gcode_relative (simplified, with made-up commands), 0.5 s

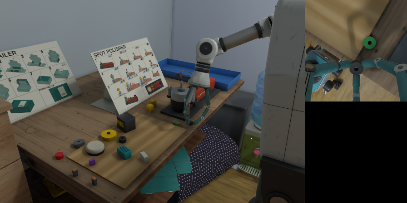R 386 -329 787, 1 31 -95, 1 -95 -31, 23, tips 0 -17 199, 16 9 199, -15 9 199. Base. Camera -3 468 1297, 53 -73 -44, -81 -59 0

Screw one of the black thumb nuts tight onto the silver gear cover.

G91 G1 X31.3 Y-63.3 Z86.1 A-11.4 B-0.4 C7.9 S7.7
M100 (thumb) 0.0 1.1 -0.7
M100 (index) -1.1 -0.5 -0.4
M100 (middle) 1.0 -0.9 -1.0
